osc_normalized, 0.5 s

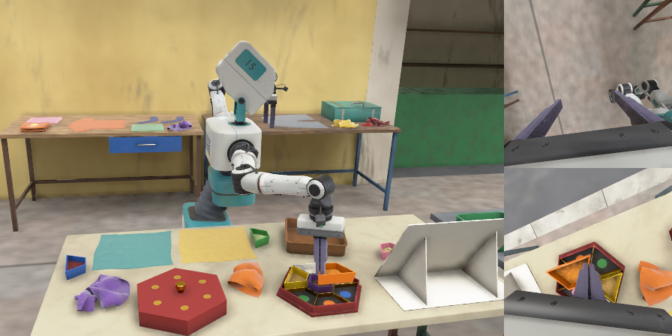R 168 -801 925, 7 -3 -100, -87 49 -8, 2. L 333 496 1085, 0 0 -100, 0 -100 0, 128. Base. Camera -304 -1912 1606, 21 93 -30, 98 -21 4

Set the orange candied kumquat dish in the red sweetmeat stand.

[-0.005, 0.001, -0.066, 0.000, 0.000, 0.000, 0.98, 0.000, 0.000, 0.000, 0.000, 0.000, 0.000, -1.00, 0.002, 0.000, 0.000]
